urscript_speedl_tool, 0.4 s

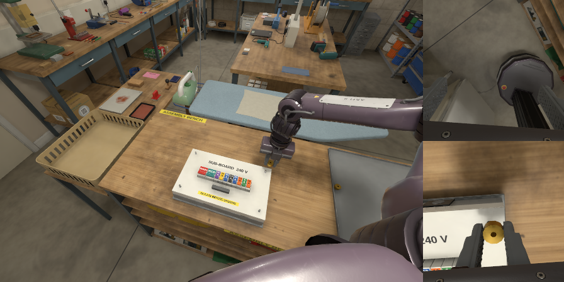R 237 607 413, 0 100 -1, 96 -1 -29, 23. L -512 376 61, 0 100 0, 84 0 55, 110. Base. Head -21 49. Camera 1596, 0 75 66, 100 0 0

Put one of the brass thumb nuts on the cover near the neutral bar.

speedl(in_tool([-0.003, -0.003, -0.002, 0.00, 0.00, 0.00]), a=5) # right
rq_move(254) # right
speedl(in_tool([0.000, -0.005, 0.002, -0.01, 0.00, 0.00]), a=5) # left
rq_move(0) # left
set_base([0.092, 0.204, 0.477])
set_head([0.00, 0.00])
